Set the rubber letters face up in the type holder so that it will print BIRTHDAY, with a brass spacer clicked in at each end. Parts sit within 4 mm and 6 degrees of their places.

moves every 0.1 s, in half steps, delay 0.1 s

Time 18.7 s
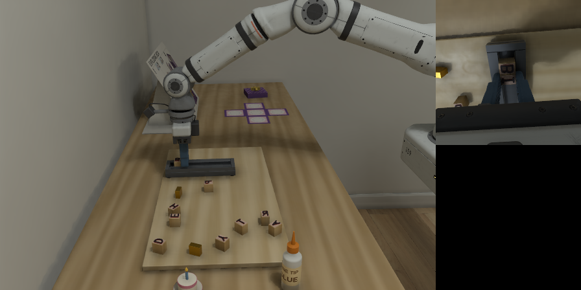C524 R472624504500600500498500600023e552522488

hold
R502500499500500500515
hold
hold
hold
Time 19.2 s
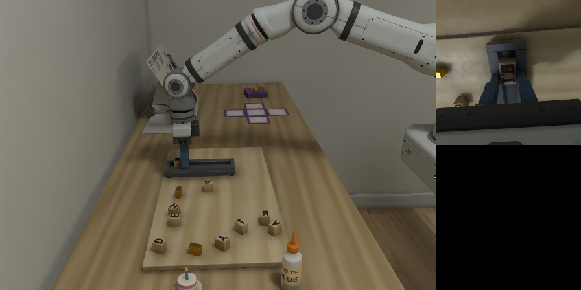C524 R472625503500600500498500600033e552522488

R500492500
R500478500
R505462493
R515452481
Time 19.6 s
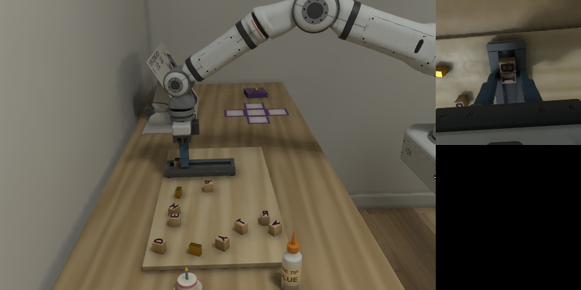C524 R472623503500600500498500600038e552521488

R533450455500500496500
R555458428501500493500
R570472406500500491500
R579482397500502491500
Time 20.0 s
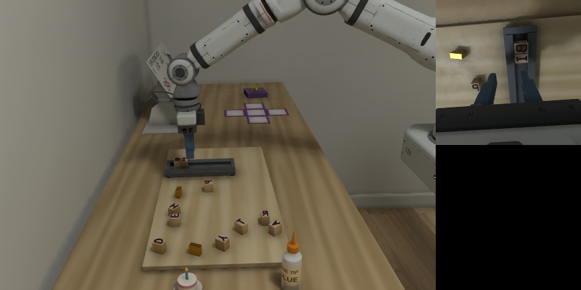C524 R478614495503600500498500600038e557509483

R581490396499502489500
R580496394499502489500
R580502394501500488500
R580508394501500488500
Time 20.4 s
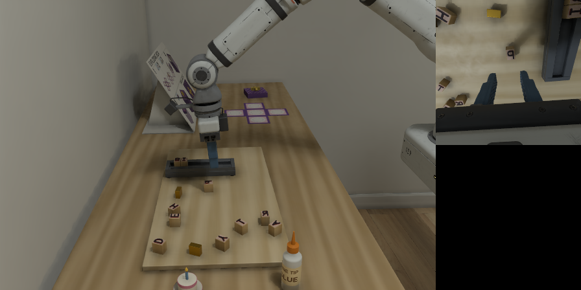C524 R495611473509600500499500600038e564497472

R579514397499502489500
R577522398499502489500
R568528410499500489500
R555536425498500492500
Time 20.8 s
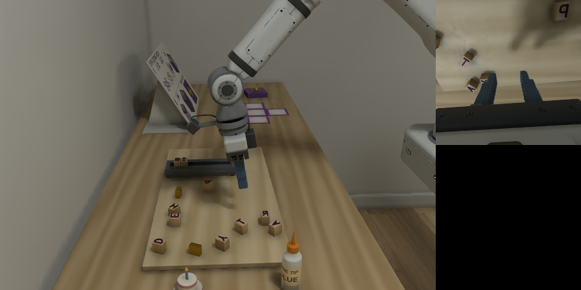C524 R511614452516599500500500600038e568492460

R537536451
R522532473498500496500
R508520489499500498500
R503510496
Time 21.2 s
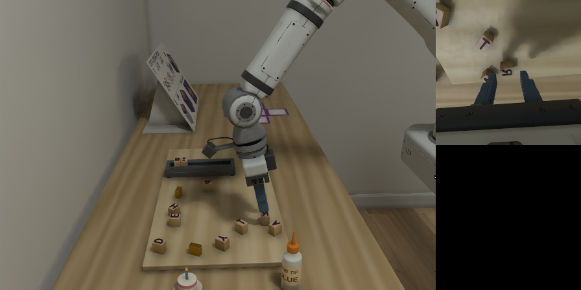C524 R520621440520598500500500600038e568494454

hold
hold
hold
R498502501
R501506502502502499500
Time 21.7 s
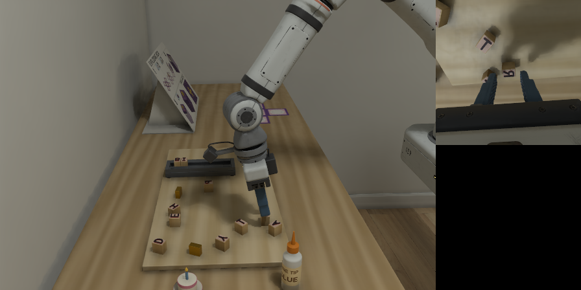C524 R520622440520598500500500600038e567494453

R501510502
R500512500500502500500
R500512500
R501510502
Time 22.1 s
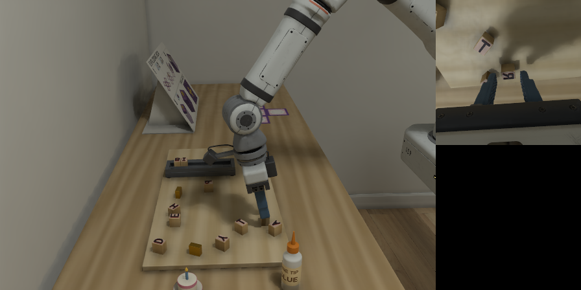C524 R520624440521598500501500600038e566496453

R500510500
R500512500
R500512500
R500512500
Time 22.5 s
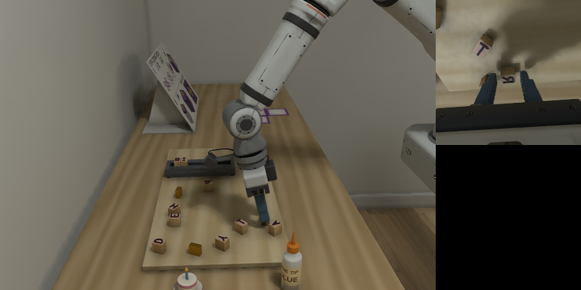C524 R520627440521598500501500600038e565497453

hold
hold
hold
R500500500500500500478
hold
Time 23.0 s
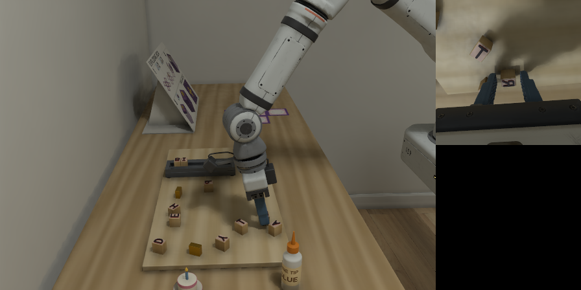C524 R520628440521598500501500600038e565498453

hold
hold
hold
hold
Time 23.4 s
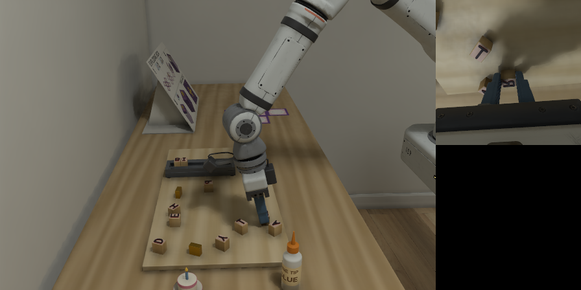C524 R520628440521598500501500600023e564498453

R500498500
R502488499
R501472502500502500490
R496452509503510501500
R487436518505524502500
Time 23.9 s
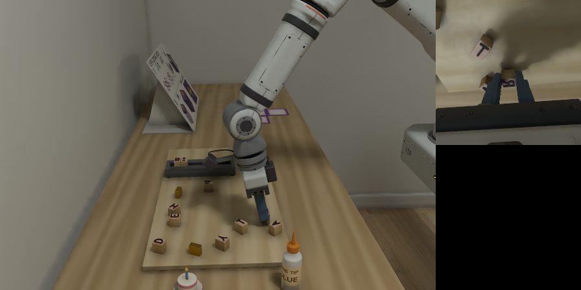C524 R520626440521598500502500600023e566496453

R477436533510548506500
R467450549512568510500
R462466561513580511500
R458474561513582511500
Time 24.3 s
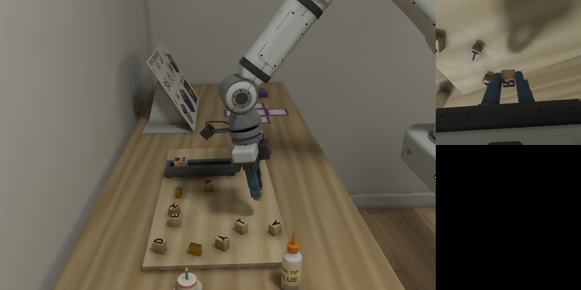C524 R516614447517599500533495594023e570490458

R459480560510584510500
R459484560510584510500
R459488560508584511500
R459490560507584512500
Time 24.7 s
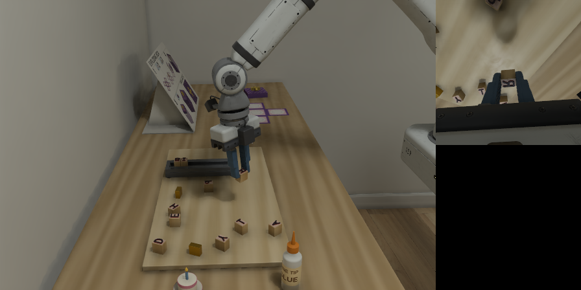C524 R507609459509600499581493558023e571489465

R461492559504584512500
R459494560502584512500
R459498560501584511500
R461500559499584512500
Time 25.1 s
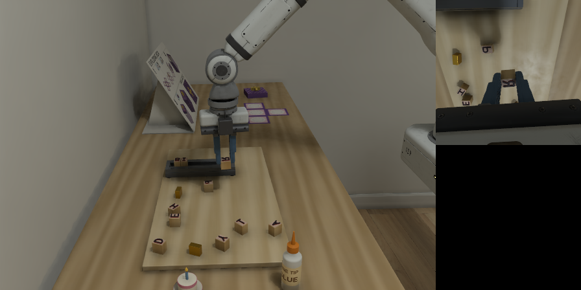C524 R499608472500600499600500501023e570490471

R459500560498584513500
R459500560495584512500
R459504560492584511500
R459508560492584511500
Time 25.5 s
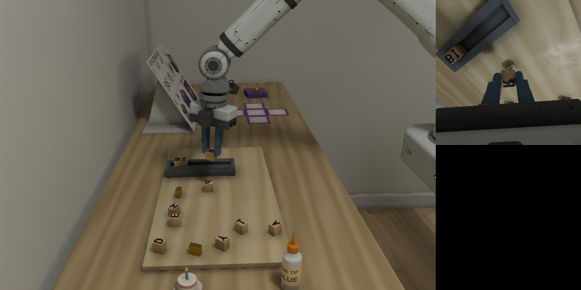C524 R490608484492600499582506443023e568492478

R461510559490582512500
R462514556490580512500
R465518553490572510500
R471524543490560507500
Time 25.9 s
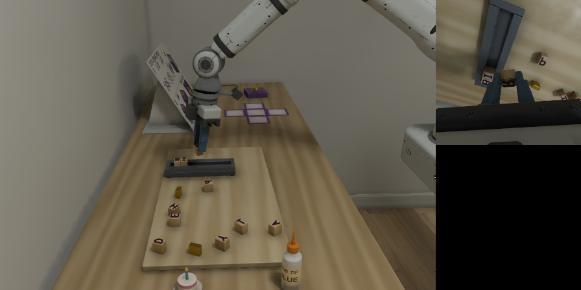C524 R482610497484599499535505406023e565497484

R482524530492542506500
R491522516496524505500
R497514506499510503500
hold
